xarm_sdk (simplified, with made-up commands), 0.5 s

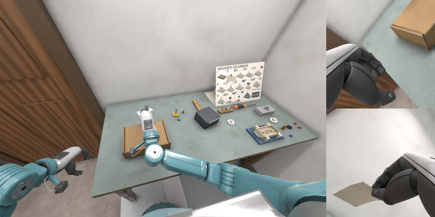R 518 -13 210, 87 -3 -50, 50 -1 87, 0, tips 15 41 123, 20 50 124, 5 53 125. L 359 272 131, 0 -1 -100, -98 20 0, 42, tips 15 -18 124, 21 -75 125, 4 -75 125. Base. Head -12 45. Camera 127 -18 627, 69 -15 -71, -22 -98 0
right.set_servo_cartesian([518.4, -13.2, 210.0, 119.9, 0.2, 88.0])
right.set_gripper_position(0)
right.move_thumb(14.9, 41.3, 123.3)
right.move_index(20.2, 50.1, 124.2)
right.move_middle(4.6, 52.7, 124.7)
left.set_servo_cartesian([359.3, 272.3, 130.7, 180.0, -0.7, -101.3])
left.set_gripper_position(372)
left.move_thumb(15.0, -18.2, 124.5)
left.move_index(20.9, -75.1, 125.2)
left.move_middle(4.2, -75.2, 124.9)
base.move(0.0, 0.0, 0.0)
head.move(-12.5, 45.2)

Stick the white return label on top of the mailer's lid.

right.set_servo_cartesian([464.6, -12.0, 174.9, 119.9, 0.2, 80.1])
right.move_thumb(18.3, 57.0, 117.4)
right.move_index(19.8, 38.8, 118.9)
right.move_middle(4.0, 49.6, 123.2)
left.set_servo_cartesian([442.9, 182.4, 137.9, 179.1, -9.2, -117.7])
left.set_gripper_position(371)
left.move_thumb(15.1, -17.8, 124.5)
left.move_index(20.9, -74.9, 125.3)
left.move_middle(4.2, -75.3, 124.7)
head.move(-12.6, 45.2)
